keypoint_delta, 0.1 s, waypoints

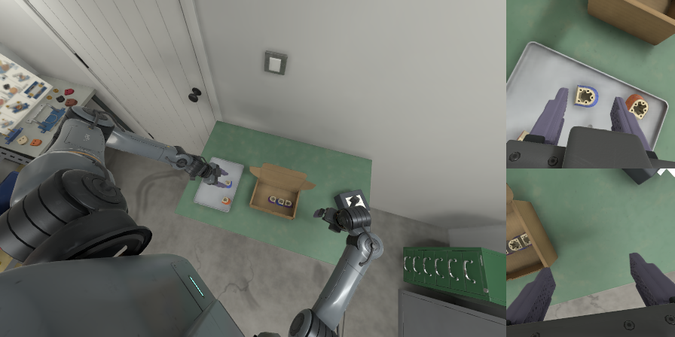R 312 801 101, -3 100 9, 88 7 -47, 94. L -148 901 316, 51 86 -2, -4 0 -100, 56. Base. Camera 986, 0 92 39, 100 0 0

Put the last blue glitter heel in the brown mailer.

R500499500 L508532503501499499501499499 B500500500
